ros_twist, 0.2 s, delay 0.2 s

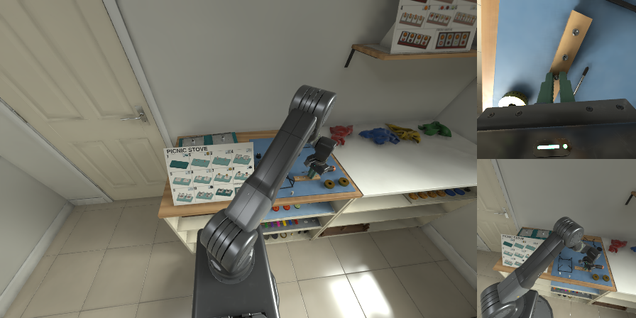R 427 -482 37, 0 0 -100, 91 42 0, 9. Base. Head -6 46. Camera -88 -12 758, 69 -7 -72, -11 -99 0

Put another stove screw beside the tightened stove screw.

twist: {linear: {x: 0.000, y: 0.000, z: 0.036}, angular: {x: 0.00, y: 0.00, z: 0.00}}
gripper: {position: 0.000}
cmd_vel: {linear: {x: 0.000, y: 0.000}, angular: {z: 0.00}}
head: {pan: 0.00, tilt: 0.00}
